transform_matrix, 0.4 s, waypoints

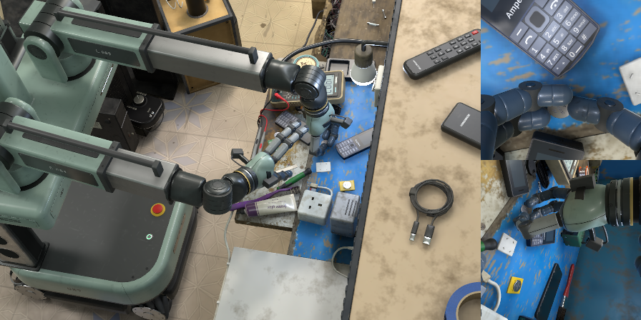R 710 -55 121, 49 79 -37, 20 31 93, 126, tips 0 -75 146, 12 74 147, -12 74 147. L 767 52 2, 13 -2 -99, -28 -96 -2, 5, tips 0 14 130, 12 0 128, -12 -16 131. Camera 995 -985 1614, -23 50 -84, 97 23 -13
right matrix: -0.847 0.201 0.491 0.710 0.531 0.310 0.789 -0.055 0.006 0.929 -0.370 0.121; gripper: 0.126; thumb: 0.000 -0.075 0.146; index: 0.012 0.074 0.147; middle: -0.012 0.074 0.147
left matrix: 0.952 -0.277 0.131 0.767 -0.277 -0.961 -0.020 0.052 0.132 -0.017 -0.991 0.002; gripper: 0.005; thumb: 0.000 0.014 0.130; index: 0.012 0.000 0.128; middle: -0.012 -0.016 0.131

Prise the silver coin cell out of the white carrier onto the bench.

right matrix: -0.848 0.200 0.491 0.710 0.531 0.311 0.789 -0.055 0.006 0.929 -0.370 0.122; thumb: 0.000 -0.074 0.146
left matrix: 0.952 -0.277 0.131 0.766 -0.277 -0.961 -0.020 0.052 0.132 -0.017 -0.991 0.002; gripper: 0.023; thumb: 0.000 0.025 0.129; index: 0.012 -0.017 0.129; middle: -0.012 -0.027 0.131
